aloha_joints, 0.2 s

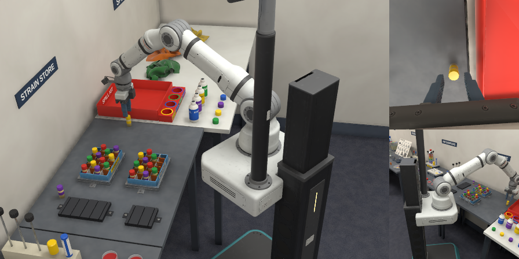R joints -13 57 74 0 49 -23, 707 148 77, 1 0 -100, 59 -81 0, 37. Torso joints 532. Base. Camera -846 1051 1190, 63 -52 -57, -66 -75 -4
[-0.224, 0.989, 1.283, 0.002, 0.862, -0.405, 0.33, 0.532, 0.000, 0.000, 0.000]

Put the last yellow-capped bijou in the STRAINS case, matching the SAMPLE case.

[-0.224, 0.998, 1.286, 0.002, 0.849, -0.404, 0.33, 0.532, 0.000, 0.000, 0.000]
